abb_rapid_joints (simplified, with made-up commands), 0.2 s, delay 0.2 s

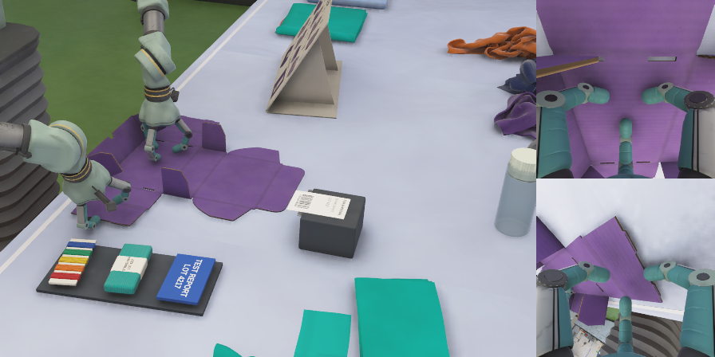R joints 84 51 -107 88 -79 59 -21, 516 -230 822, 3 51 -86, -89 -39 -26, 48, tips 0 -31 132, 30 17 134, -27 15 133. L joints 90 13 -116 81 -108 75 75, 534 51 803, 3 0 -100, 89 46 2, 47, tips 0 31 132, 28 -16 133, -27 -15 133. Torso joints 347. Base. Camera 1157 -1378 1656, -21 83 -51, 97 26 3
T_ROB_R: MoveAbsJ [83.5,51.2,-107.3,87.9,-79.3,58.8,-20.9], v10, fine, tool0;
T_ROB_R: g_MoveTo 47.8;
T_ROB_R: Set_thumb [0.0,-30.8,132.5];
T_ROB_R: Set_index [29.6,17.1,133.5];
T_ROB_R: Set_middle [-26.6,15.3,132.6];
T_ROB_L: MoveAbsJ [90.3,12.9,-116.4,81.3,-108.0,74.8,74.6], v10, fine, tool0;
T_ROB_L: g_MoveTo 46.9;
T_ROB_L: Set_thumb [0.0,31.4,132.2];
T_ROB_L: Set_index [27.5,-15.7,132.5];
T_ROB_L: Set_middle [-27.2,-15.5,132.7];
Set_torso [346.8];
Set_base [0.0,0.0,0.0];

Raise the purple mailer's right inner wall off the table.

T_ROB_R: MoveAbsJ [78.9,53.9,-100.3,85.7,-68.4,60.3,-32.2], v150, fine, tool0;
T_ROB_R: g_MoveTo 32.8;
T_ROB_R: Set_thumb [0.0,-30.9,132.5];
T_ROB_R: Set_index [22.2,13.1,132.0];
T_ROB_R: Set_middle [-26.8,15.3,132.7];
T_ROB_L: MoveAbsJ [88.8,12.9,-116.9,81.2,-109.4,73.2,75.8], v40, fine, tool0;
T_ROB_L: g_MoveTo 60.3;
T_ROB_L: Set_index [36.7,-22.8,141.3];
T_ROB_L: Set_middle [-34.1,-17.4,136.6];
